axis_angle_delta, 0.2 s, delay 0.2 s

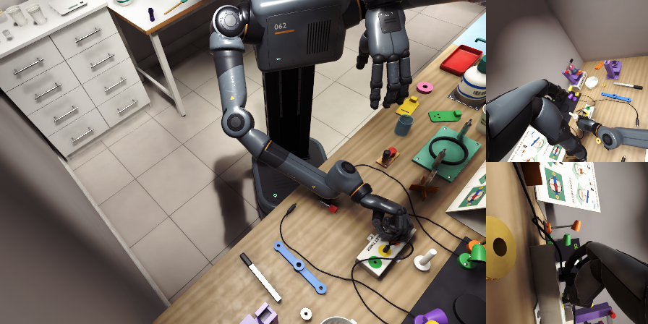R 688 136 49, 82 2 -56, 29 84 45, 0, tips 12 38 108, 25 56 110, 6 45 63, -14 43 56. L 510 47 461, 0 0 -100, -100 0 0, 96, tips 17 13 122, 29 -106 123, 6 -107 125, -18 -107 121. Base. Camera 996 -217 911, -60 -2 -80, 11 99 -12

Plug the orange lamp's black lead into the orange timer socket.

right position: 0.0 0.0 0.0; gripper: 1.1; thumb: 0.5 -1.2 0.1; index: 0.1 0.9 -0.2; middle: 0.0 -0.2 1.1; ring: 0.0 -0.2 1.0
left position: 0.0 0.0 0.0
